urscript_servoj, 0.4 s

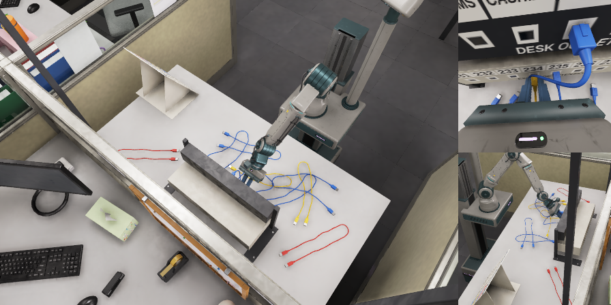R joints -23 34 -26 117 -37 -16 47, 656 11 96, 69 -1 -72, -2 -100 -1, 13. Torso joints 498. Base. Camera 1088 348 1431, -35 -33 -88, -63 77 -4
servoj([-0.4036, 0.5892, -0.4614, 2.0489, -0.6390, -0.2762, 0.8206])
rq_move(226)
set_torso([0.498])
set_base([0.000, 0.000, 0.0000])

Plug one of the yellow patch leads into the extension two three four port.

servoj([-0.3823, 0.6153, -0.4426, 2.0063, -0.6464, -0.2722, 0.8303])
rq_move(255)
